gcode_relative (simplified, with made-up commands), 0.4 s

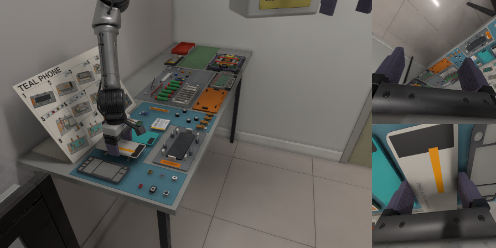R 261 -650 843, 0 0 -100, 84 -55 0, 75. L 444 -66 1290, 0 0 -100, 0 -100 0, 94. Base. Camera 1007 -599 1413, -80 20 -56, 24 97 0

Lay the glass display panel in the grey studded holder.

T1 G91 G1 X6.1 Y77.8 Z17.8 A-0.3 B0.0 C32.7 S71.8
